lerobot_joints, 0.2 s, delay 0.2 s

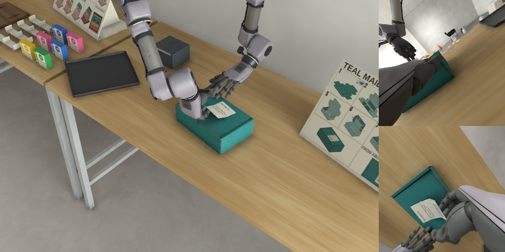R joints -55 2 103 -152 70 -134, -64 -54 963, -50 78 -37, 15 -34 -93, 44, tips 15 18 125, 23 80 125, 5 74 126, -11 40 66, -27 38 60. L joints -49 1 39 -68 58 -11, -195 99 852, 8 -29 -95, -25 92 -30, 31, tips 56 -104 74, 30 -144 96, 5 -155 100, -20 -145 97, -44 -122 86. Torso joints 742. Base. Camera 963 -627 1915, -67 33 -67, 44 90 0
{"right_j1.pos": -54.6, "right_j2.pos": 2.2, "right_j3.pos": 102.9, "right_j4.pos": -151.8, "right_j5.pos": 70.2, "right_j6.pos": -133.9, "right_grip.pos": 46, "right_thumb_x.pos": 14.9, "right_thumb_y.pos": 17.8, "right_thumb_z.pos": 124.8, "right_index_x.pos": 23.5, "right_index_y.pos": 79.9, "right_index_z.pos": 125.0, "right_middle_x.pos": 5.0, "right_middle_y.pos": 74.2, "right_middle_z.pos": 125.7, "right_ring_x.pos": -11.3, "right_ring_y.pos": 40.2, "right_ring_z.pos": 65.7, "right_little_x.pos": -27.1, "right_little_y.pos": 37.7, "right_little_z.pos": 59.8, "left_j1.pos": -48.9, "left_j2.pos": 1.0, "left_j3.pos": 39.4, "left_j4.pos": -68.5, "left_j5.pos": 58.3, "left_j6.pos": -10.6, "left_grip.pos": 32, "left_thumb_x.pos": 55.5, "left_thumb_y.pos": -103.8, "left_thumb_z.pos": 74.4, "left_index_x.pos": 30.4, "left_index_y.pos": -144.0, "left_index_z.pos": 96.3, "left_middle_x.pos": 5.0, "left_middle_y.pos": -154.6, "left_middle_z.pos": 100.1, "left_ring_x.pos": -20.2, "left_ring_y.pos": -145.2, "left_ring_z.pos": 97.3, "left_little_x.pos": -44.3, "left_little_y.pos": -122.1, "left_little_z.pos": 85.6, "t1.pos": 741.7, "forward.pos": 0.0, "left.pos": 0.0, "turn_left.pos": 0.0}

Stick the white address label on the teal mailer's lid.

{"right_j1.pos": -57.9, "right_j2.pos": 3.4, "right_j3.pos": 100.2, "right_j4.pos": -144.2, "right_j5.pos": 59.1, "right_j6.pos": -132.5, "right_grip.pos": 38, "right_thumb_x.pos": 14.9, "right_thumb_y.pos": 25.9, "right_thumb_z.pos": 124.8, "right_index_x.pos": 23.5, "right_index_y.pos": 80.5, "right_index_z.pos": 124.9, "right_middle_x.pos": 5.0, "right_middle_y.pos": 73.2, "right_middle_z.pos": 125.7, "right_ring_x.pos": -11.6, "right_ring_y.pos": 40.7, "right_ring_z.pos": 65.0, "right_little_x.pos": -27.1, "right_little_y.pos": 37.7, "right_little_z.pos": 59.8, "left_j1.pos": -49.2, "left_j2.pos": 0.7, "left_j3.pos": 40.4, "left_j4.pos": -68.9, "left_j5.pos": 56.3, "left_j6.pos": -10.1, "left_grip.pos": 28, "left_thumb_x.pos": 55.7, "left_thumb_y.pos": -103.6, "left_thumb_z.pos": 74.2, "left_index_x.pos": 30.4, "left_index_y.pos": -141.0, "left_index_z.pos": 99.4, "left_middle_x.pos": 5.0, "left_middle_y.pos": -150.0, "left_middle_z.pos": 106.1, "left_ring_x.pos": -20.1, "left_ring_y.pos": -144.1, "left_ring_z.pos": 96.4, "left_little_x.pos": -44.1, "left_little_y.pos": -121.3, "left_little_z.pos": 84.9, "t1.pos": 741.3, "forward.pos": 0.0, "left.pos": 0.1, "turn_left.pos": 0.0}
